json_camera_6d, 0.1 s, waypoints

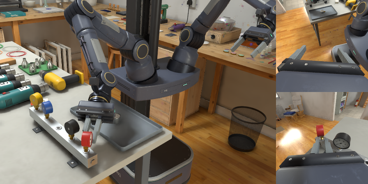R -139 131 786, -10 72 -69, -99 -8 6, 18. L 440 -170 1148, -70 71 -3, -37 -32 87, 110. Camera 545, 5 -90 -44
{"right": {"position": [-0.139, 0.131, 0.786], "rotation": [0.008, -0.691, -0.723, -0.995, -0.078, 0.064], "gripper": 0.018}, "left": {"position": [0.440, -0.170, 1.148], "rotation": [-0.611, -0.621, -0.490, -0.370, -0.323, 0.871], "gripper": 0.110}}

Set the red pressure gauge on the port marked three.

{"right": {"position": [-0.124, 0.136, 0.781], "rotation": [-0.083, -0.794, -0.603, -0.845, -0.265, 0.465], "gripper": 0.029}, "left": {"position": [0.441, -0.169, 1.148], "rotation": [-0.611, -0.622, -0.489, -0.370, -0.321, 0.872], "gripper": 0.110}}
